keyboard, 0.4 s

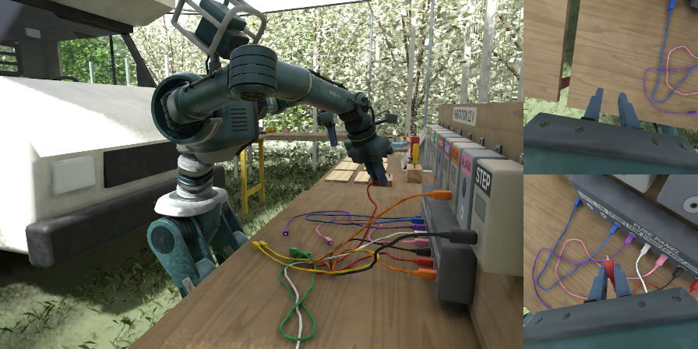R 298 185 899, 41 88 22, 47 0 -88, 14. L 277 136 1379, 19 98 -7, -35 0 -94, 28. Base. Camera 368, 0 18 98, 100 2 0

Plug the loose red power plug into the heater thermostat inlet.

R> d19 r24 s18 e22 l1 x14
